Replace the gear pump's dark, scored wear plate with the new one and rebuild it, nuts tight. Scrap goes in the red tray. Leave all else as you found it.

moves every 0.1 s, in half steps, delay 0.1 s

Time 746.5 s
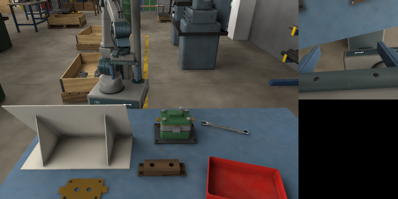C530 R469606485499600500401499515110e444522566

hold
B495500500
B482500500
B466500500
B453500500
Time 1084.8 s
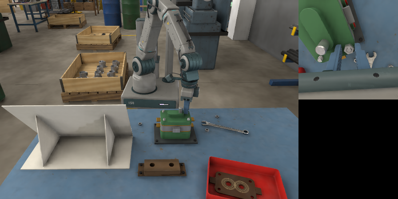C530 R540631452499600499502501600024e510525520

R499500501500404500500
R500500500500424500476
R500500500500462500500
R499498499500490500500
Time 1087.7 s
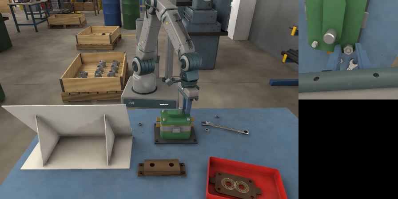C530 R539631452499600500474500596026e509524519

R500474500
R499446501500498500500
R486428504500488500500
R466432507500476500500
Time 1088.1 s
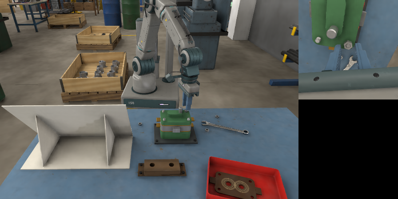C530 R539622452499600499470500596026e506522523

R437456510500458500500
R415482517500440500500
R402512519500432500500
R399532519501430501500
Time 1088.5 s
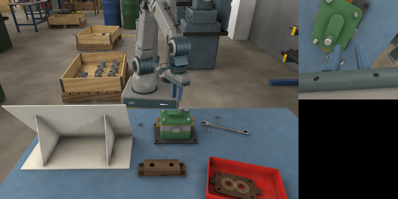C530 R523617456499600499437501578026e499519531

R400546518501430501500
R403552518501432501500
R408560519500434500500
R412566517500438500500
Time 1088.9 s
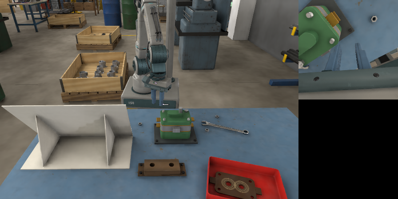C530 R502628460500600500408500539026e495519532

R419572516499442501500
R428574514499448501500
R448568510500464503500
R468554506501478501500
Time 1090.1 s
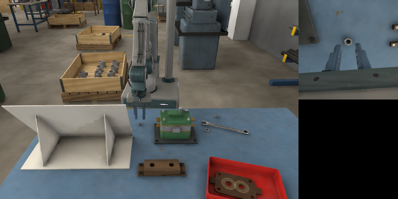C530 R486650463499600500400499500026e492523518

R500536500
R500530500
R500522500
hold
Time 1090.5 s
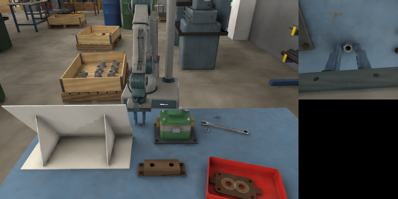C530 R486657463499600500400499500026e492525512

hold
R499500501
R500500500499498501474
R500500500
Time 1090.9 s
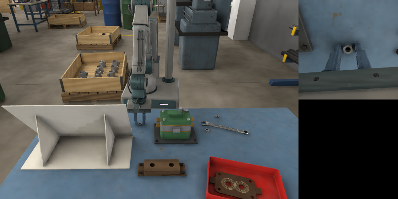C530 R486657463499600500400499499016e492525512

R500500500500500500500
hold
hold
hold
R507476495500486500500
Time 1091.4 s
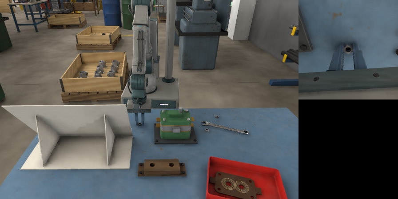C530 R486657463499600500400499499016e492525512

R512454489500468500500
R523440478500436500500
R531442469500410500500
R538446464500396500500
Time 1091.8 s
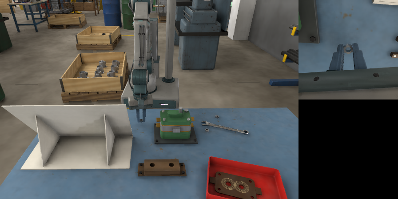C530 R489648460499600499406499467016e491523519

R539452465500394500500
R539456463500394500500
R538460461501394501500
R538460464501394501500
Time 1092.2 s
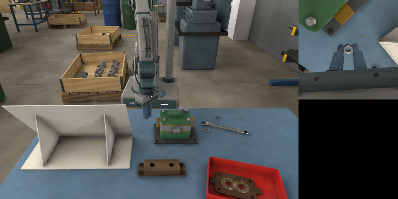C530 R498637451499600499463499407016e491523519

R538462464501394499500
R538464464501394499500
R538466464500394500500
R539466463500394500500
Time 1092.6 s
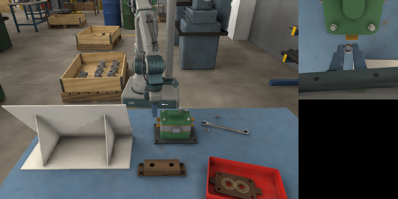C530 R505630444499600500529500404016e490524516

R538466464500396500500
R531472469500410500500
R524478476499428499500
R515488486500460497500
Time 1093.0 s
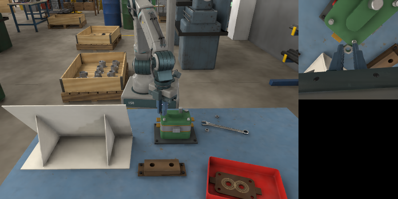C530 R512623437499600500583501445016e489525512

R507496495501486499500
R500500500500498500500
hold
R499502501
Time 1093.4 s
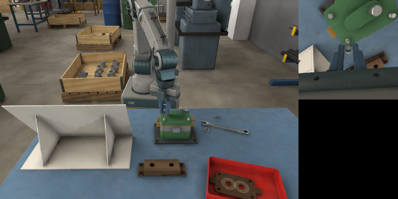C530 R513622436499600500589500455016e489526511

R500516500
R501532501
R500536503
R499530501
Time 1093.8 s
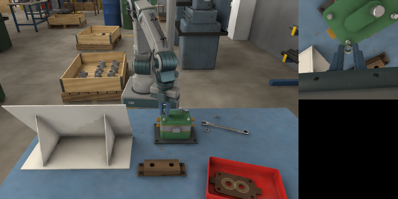C530 R514627436499600500589501455016e489527509

R499516501
R500506500
hold
hold
R500504500500550500500
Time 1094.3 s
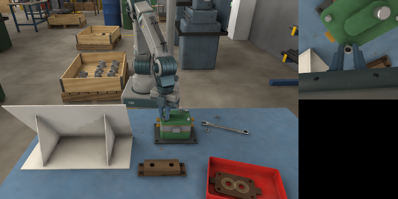C530 R513629436499600500589500455016e489527509

R499504499500598500500
R499504499500622500500
R499504499500624500500
R499504499500624500500
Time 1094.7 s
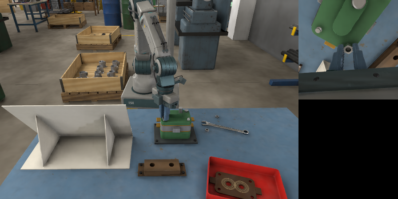C530 R513629436499600499543500410016e492527510

R499504499500624500500
R497504500500624500500
R497504500500624500500
R497504500500624500500
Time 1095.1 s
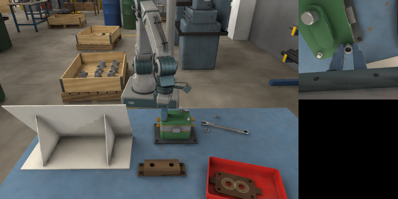C530 R513629436499600499458499409016e496526511

R497504500500624500500
R497504500500624500500
R497504500500624500500
R497504500500624500500e527502503
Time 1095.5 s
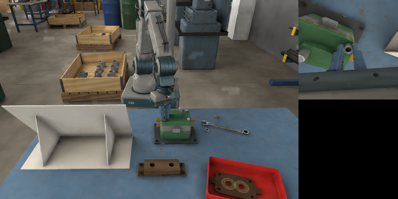C530 R514629436499600499403499474016e500526512

R497504500500624500500
R497504500500626500500
R497504500500626500500
R497504500500624500500
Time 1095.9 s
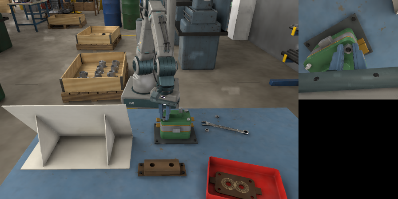C530 R514629436499600500426500567016e505526512

R497504500500624500500
R497502500500624500500
R497500500500624500500
R497500500500624500500
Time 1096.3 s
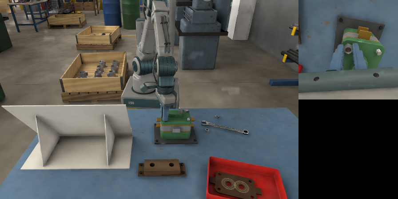C530 R514629436499600500494500600016e509527513

R499498499500624500500
R499496499499624499500
R499496499499616499500
R499496499500574500500
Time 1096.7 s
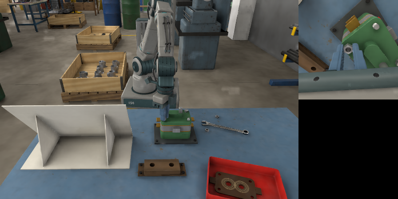C530 R514629436499600500573501568016e514528514

R499496499500530500500
hold
hold
R499496499500498500510
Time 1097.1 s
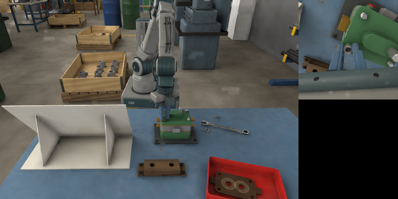C530 R514629436499600500587501549016e515528514

R499496499500498500508
R499498501500492500500
R501500501500452500500
R500500500500408500500
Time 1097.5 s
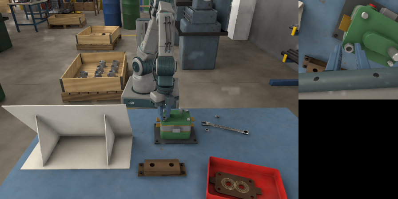C530 R513629436499600500584501554024e514528514

R500500500500384500500
R499500501500378500500
R499500501500378500500
R500500500500378500500
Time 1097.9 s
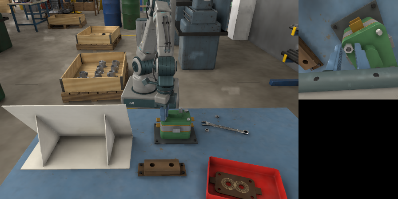C530 R513629436499600500517500599024e509527513

R500502500500378500500
R500500500500380500500
R499500501500380500500
R500500500500378500500
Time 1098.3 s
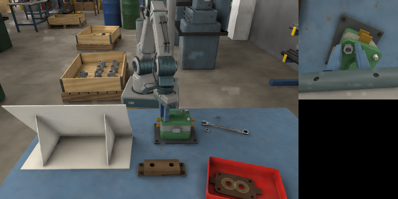C530 R513629436499600499436500577024e504526512

R500500500501378501500
R500500500501380501500
R500500500500380500500
R500500500500378500500
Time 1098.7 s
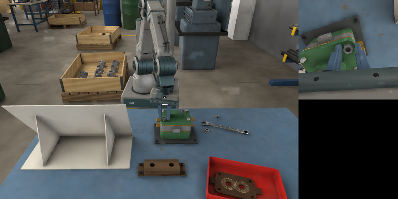C530 R513629436499600500401499489024e500526511

R500500500500378500500e489500498
R500500500500380500500
R501500501500380500500
R499500501500378500500
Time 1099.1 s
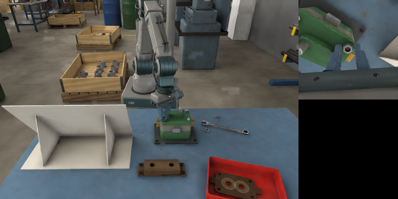C530 R513629436499600499436499424024e497526511

R500500500500378500500
R500502500500378500500
R500500500500380500500
R499500501500380500500
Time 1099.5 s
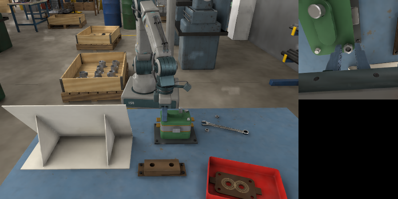C530 R513629436499600500528500404024e493526510

R500500500500378500500
R500502500500386500476
R499500499500428500500
R499500501500472500500
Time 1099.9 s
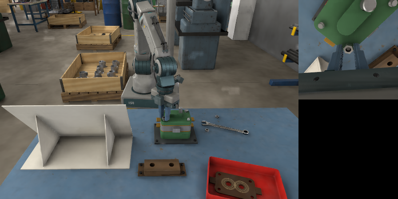C530 R513629436499600500584500446016e489527509

hold
R499500501500508500500
R499500501500550500500
R499500501500594500500
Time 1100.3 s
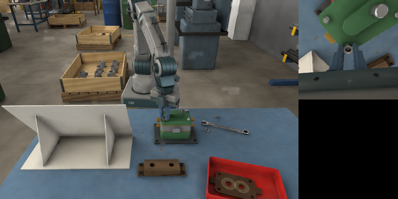C530 R513629436500600500584500446016e490527509

R499500501500618500500
R497500500500622500500
R497500500500622500500
R497500500500622500500
